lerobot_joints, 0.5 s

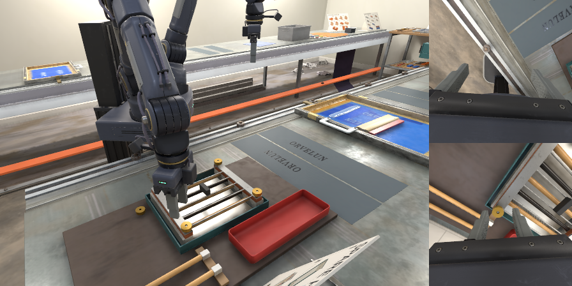R joints 52 27 -9 89 -8 47 132, 284 -611 126, 0 0 -100, 14 99 0, 41. L joints -33 27 -6 88 -16 75 34, 442 57 331, 0 0 -100, 0 -100 0, 110. Torso joints 590. Base. Camera 440 -1064 544, -13 87 -48, 99 13 -3
{"right_j1.pos": 52.5, "right_j2.pos": 27.2, "right_j3.pos": -9.3, "right_j4.pos": 88.5, "right_j5.pos": -7.8, "right_j6.pos": 47.4, "right_j7.pos": 132.4, "right_grip.pos": 37, "left_j1.pos": -33.4, "left_j2.pos": 27.1, "left_j3.pos": -5.6, "left_j4.pos": 87.9, "left_j5.pos": -15.6, "left_j6.pos": 75.4, "left_j7.pos": 33.5, "left_grip.pos": 100, "t1.pos": 590.2, "forward.pos": 0.0, "left.pos": 0.0, "turn_left.pos": 0.0}

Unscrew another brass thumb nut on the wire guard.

{"right_j1.pos": 47.8, "right_j2.pos": 31.4, "right_j3.pos": -15.4, "right_j4.pos": 84.9, "right_j5.pos": -2.7, "right_j6.pos": 47.1, "right_j7.pos": 155.2, "right_grip.pos": 37, "left_j1.pos": -33.4, "left_j2.pos": 27.0, "left_j3.pos": -5.6, "left_j4.pos": 87.9, "left_j5.pos": -15.6, "left_j6.pos": 75.4, "left_j7.pos": 33.5, "left_grip.pos": 100, "t1.pos": 590.2, "forward.pos": 0.0, "left.pos": 0.0, "turn_left.pos": 0.0}
